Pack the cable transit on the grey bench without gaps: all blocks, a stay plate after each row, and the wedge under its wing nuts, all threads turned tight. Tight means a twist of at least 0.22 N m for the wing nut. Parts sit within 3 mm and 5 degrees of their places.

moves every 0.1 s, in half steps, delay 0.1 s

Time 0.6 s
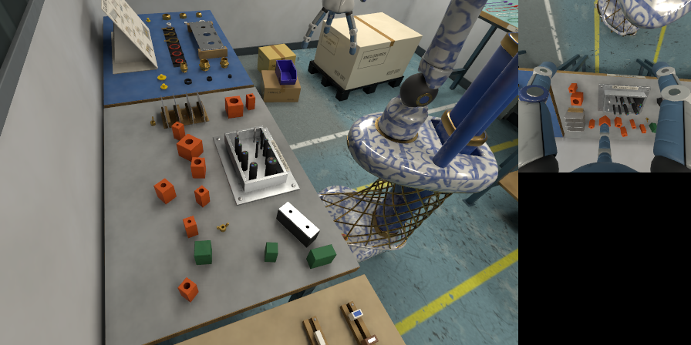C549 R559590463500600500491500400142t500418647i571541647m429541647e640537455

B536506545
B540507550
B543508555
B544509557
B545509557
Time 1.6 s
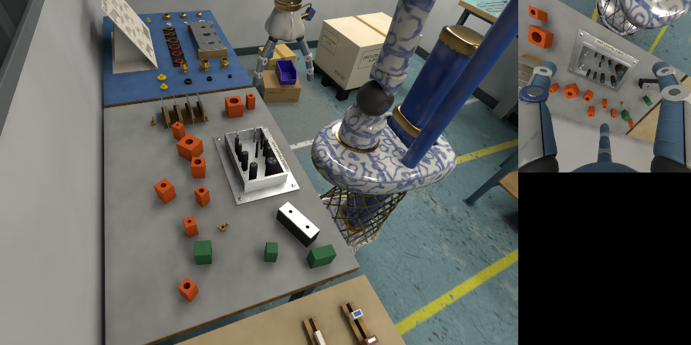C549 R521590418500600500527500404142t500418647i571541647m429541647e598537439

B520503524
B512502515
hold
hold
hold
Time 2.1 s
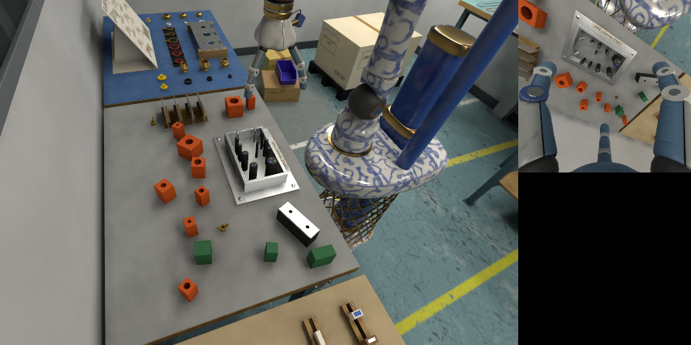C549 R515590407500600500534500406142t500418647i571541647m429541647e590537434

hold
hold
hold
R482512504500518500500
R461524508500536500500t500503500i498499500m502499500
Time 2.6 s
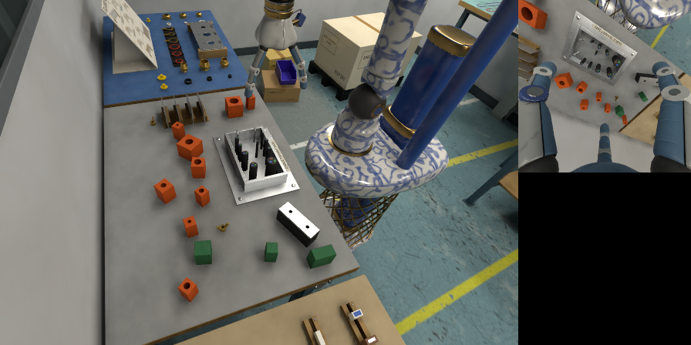C549 R515590407500600500533500405142t500418647i571541647m429541647e591537434

R441536511500552500500t500508500i493496500m507496500
R431544512500564500500t500512500i490494500m510494500
R429548513500570500500t500511500i491495500m509495500
R428548515501570503500t500508500i491495500m509495500
R428548515501570503500t500506500i491495500m509495500
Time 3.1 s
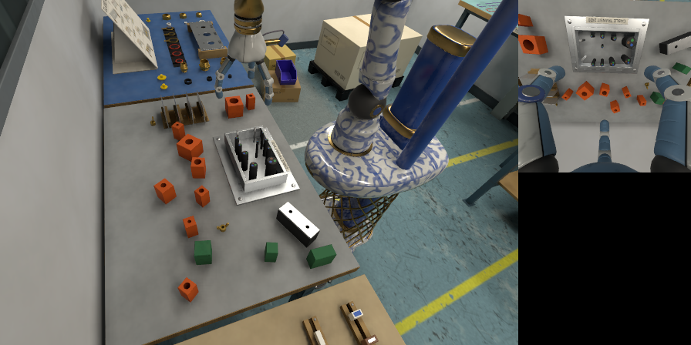C549 R499601410501600500478500402123t500431647i560535647m440535647e578539430

R430550514501570503500t500505500i491495500m509495500
R430552514499570502500t500505500i491495500m509495500
R430554514499570502500t500506500i491495500m509495500
R433554513501570503500t500507500i497498500m503498500
R434556512501570503500t500508500i497498500m503498500
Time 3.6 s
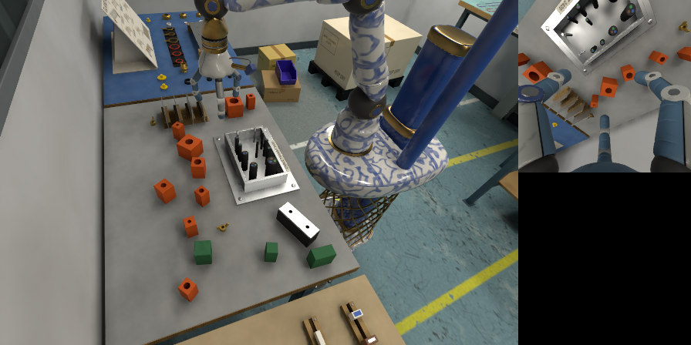C549 R480615414501600500423501436098t500440647i547528647m453528647e560545425

R436558513501568503500t500505500i500500499m500500499
R439562512499568502500t500504500i488493499m512493499
R441564511499570502500t500498500i499499500m501499500
R446568511501572503500t500502499i499500500m501500500
R454572509501570503500t500503499i504502500m496502500
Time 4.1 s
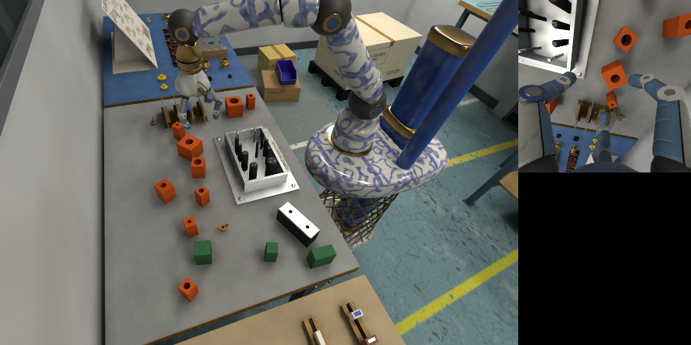C549 R463632417501600500400501496085t500445647i542524647m458524647e544555420

R462572506501566503500t500503500
R477562504499554502500
R488548500499538502500
R497532501501520503500
R500522500
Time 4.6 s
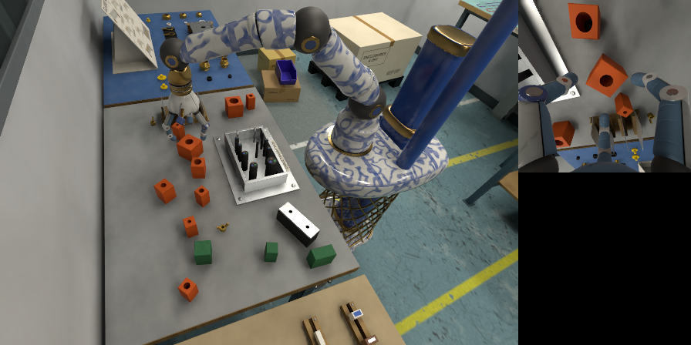C549 R456647418501600500409501542087t500448647i545526646m455526646e534565417

R500514500
R500508500
hold
hold
hold
R497516494498504499500
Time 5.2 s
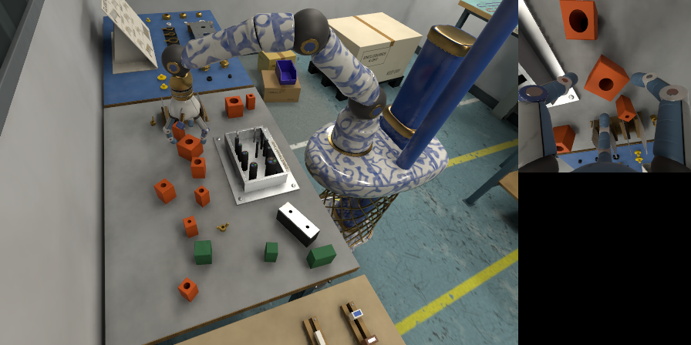C549 R456651418500600500410500544087t500448647i545526646m455526646e533565416

R494532490497508501500t500502500i497499500m503499500
R495534493499506502500t500505500i496498500m505498500
R499528497i496497500
R500516500t500505500i496497500m504497500
R500506500t500505500i496497500m504497500
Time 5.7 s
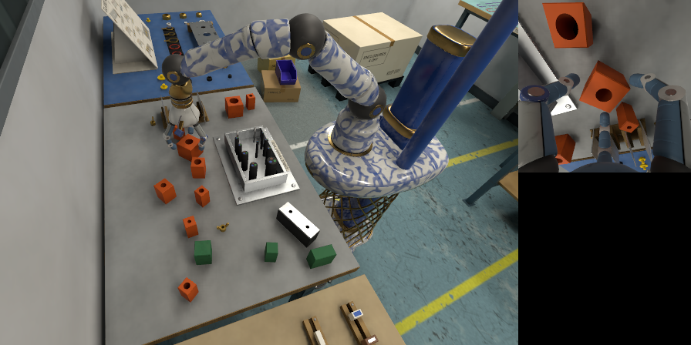C549 R455657417500600500412500548082t500451647i542525646m458525646e531568415

Rt500505500i496498500m504497500
Rt500505500i496498500m504498500
Rt500505500i496498500m500501500
Rt500505500i496498500m499501500
Rt500506500i496498500
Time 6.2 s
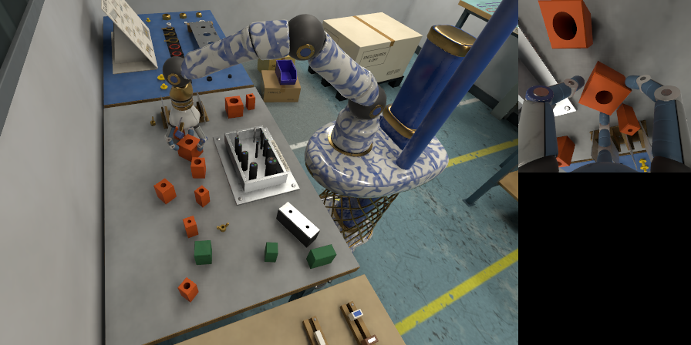C549 R455658417500600500412500548069t500459647i537521647m462522647e531568415

Rt500506500i499500500
Rt500506500i500501500
Rt500502499i497498499m503498499
R499496502t500505498i491494498m509495499
R499482502t500510496i486492496m514492497
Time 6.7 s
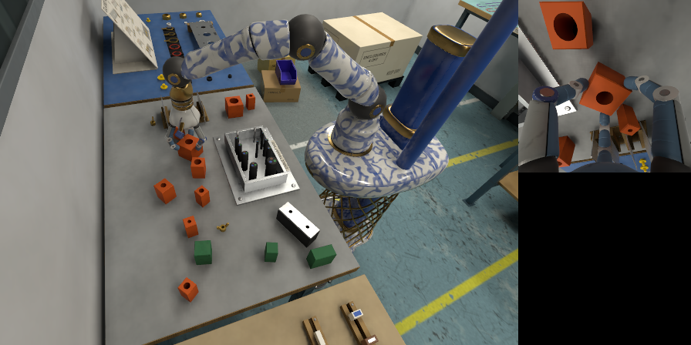C549 R455658417500600500412500548064t500465647i535520646m461522646e531568415

R500462500t500511496i485492496m514492497
R500436500500504500500t500510497i486494496m514493497
R504418497501508498500t500508498
R522408489500518500500
R543412480500528500500
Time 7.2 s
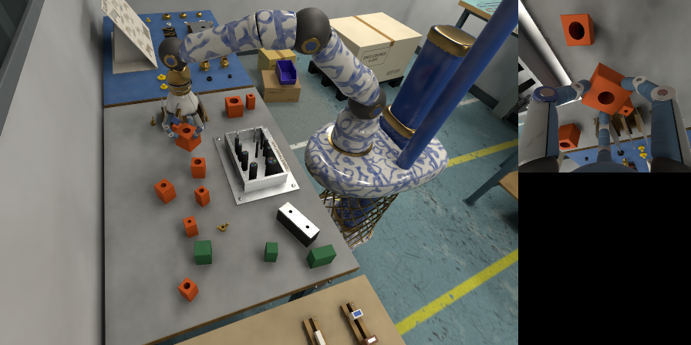C549 R456643416500600500414500551057t500469645i532517646m464520646e534565416

R568434469500532500500
R582462459500532500500
R594482454500534500500
R599494454500534500500
R599498454501534498500
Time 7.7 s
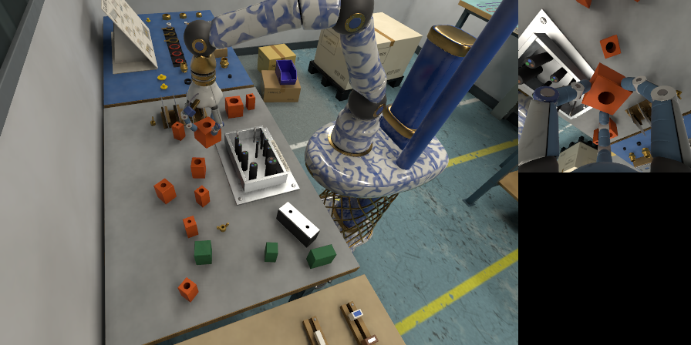C549 R476632407499600500433499575057t500469645i532517646m464520646e553551413

R597498453501534498500
R598498451498534499500i487495497m514494497
R596500455498532499500
R584502460501528498500
R567506466501524498500
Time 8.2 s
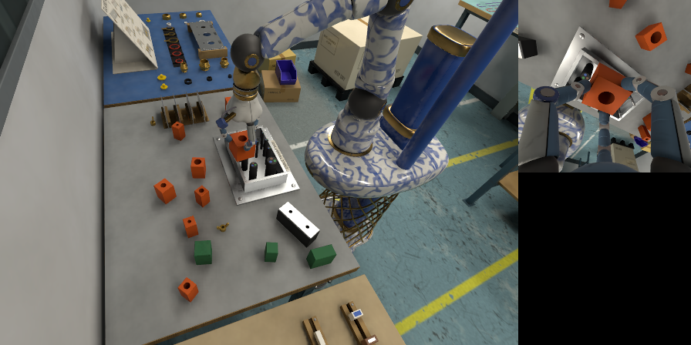C549 R502632395498600500459499591057t500469645i532518646m464520646e573541417

R540510481498514499500
R517514494498506499500t500506498i486496496m514495497
R504512497
R501508498501500498500
hold
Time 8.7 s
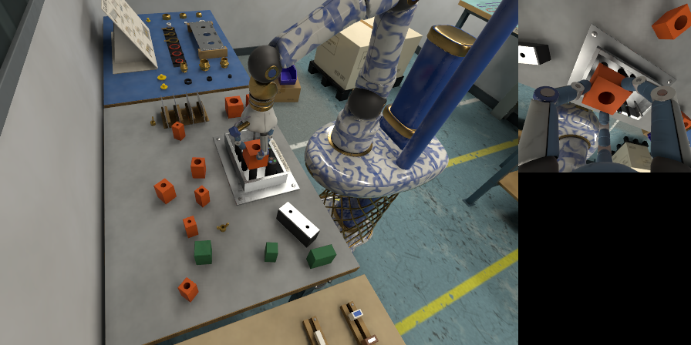C549 R509635391499600500467499595057t500469645i532518646m464520646e578540420

hold
hold
R497500494502500497500t500506499
R493502487502500492500
R495506488
R499508497501500498500
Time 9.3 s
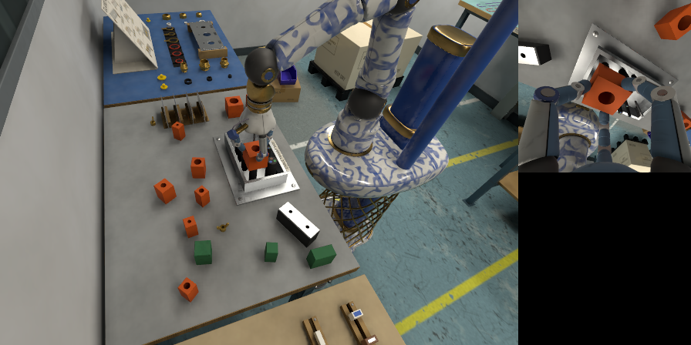C549 R509636390502600502467499594057t500469646i532518646m464520646e576541417

R502510501
R500514500m515495497
R500520500
R500522500t500504499i487496497
R500524500
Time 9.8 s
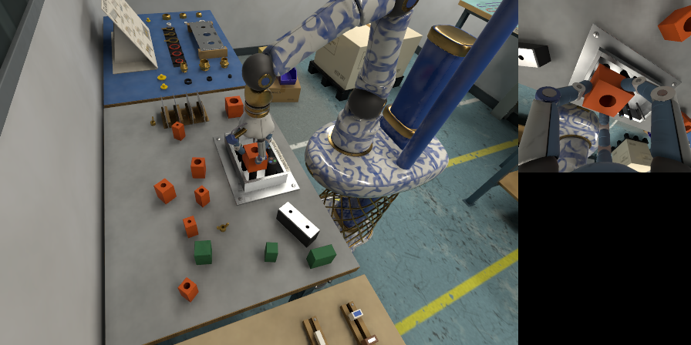C549 R509638389503600502467499594055t500471645i531518645m463520646e574541415

R501526498t500501499i486497497m517495496
R500524500
R502528501
R502528501i485498497m515496497
R502530501t500501500m515497497
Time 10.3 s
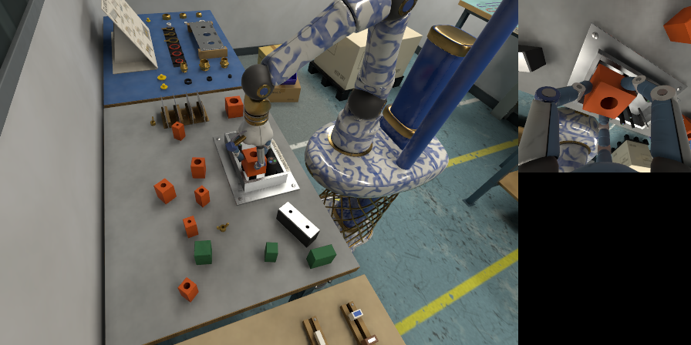C549 R509645389503600502467499594054t500472645i532516646m464519646e573543413

R500524500i484499496e495506484
R501514503m515498497
R501510503t500501500
Rm516499497
hold
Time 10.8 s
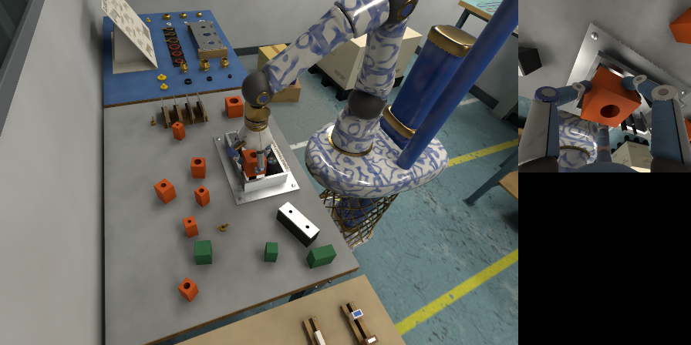C549 R509648389502600502467499594055t500471645i533516645m463518645e572543411

Rt500501500
Ri487499498m511497498
Rt500501500i496500500m504500500
R502504501t500499500i500501500m500501500
Ri501501500m499501500
Rt500498500i501501500m499502500
R499500502t500497500i501501500m498502500
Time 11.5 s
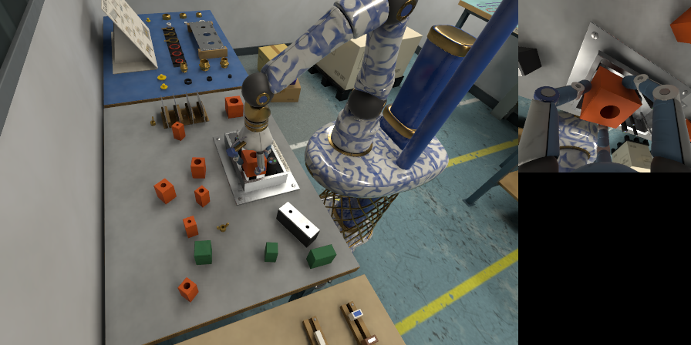C549 R509649389503600502467499594059t500469646i535517646m462518646e572544411

R499494502t500492500i504504500m495504500
R500486500t500485501i508507501m492507501
R500478500i506506501m494506501
R500472500i503503501m498503501
R500470500m502500500
